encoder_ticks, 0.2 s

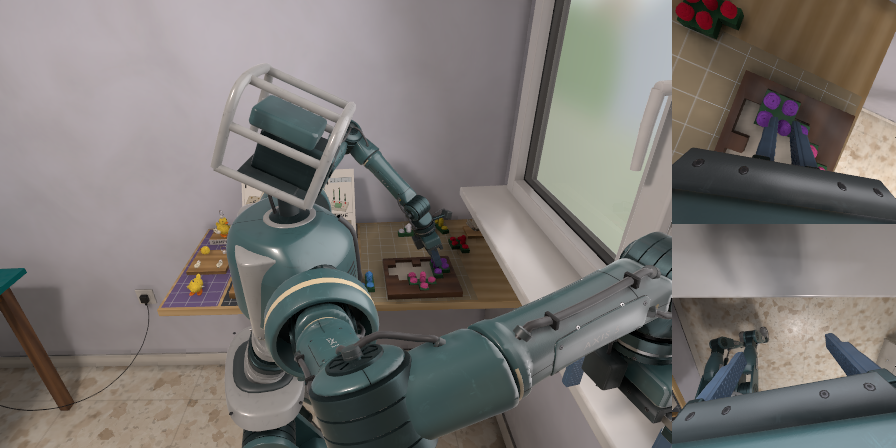R joints 4 121 8 97 123 -97 11, 353 -454 354, 0 0 -100, 0 -100 0, 110. L joints -57 131 27 111 -103 37 61, 483 300 63, 34 -2 -94, -4 -100 0, 18. Torso joints 376. Base. Camera 7 -697 799, 14 87 -48, 98 -19 -6
2092,3425,2144,3156,3443,942,2171,110,1399,3544,2357,3307,879,2467,2745,18,376,0,0,2048

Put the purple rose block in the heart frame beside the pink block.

2092,3425,2144,3156,3443,942,2171,110,1395,3544,2357,3306,875,2464,2748,14,376,0,0,2048
